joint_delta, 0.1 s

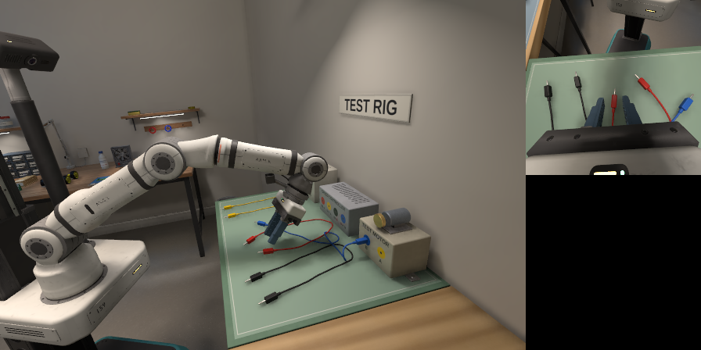R joints -13 57 49 -7 109 169, 645 110 56, -53 -24 -81, -41 91 0, 32. Torso joints 362. Camera 760 -465 442, -19 92 -33, 98 17 -9

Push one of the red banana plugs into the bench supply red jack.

R501502532499467501500
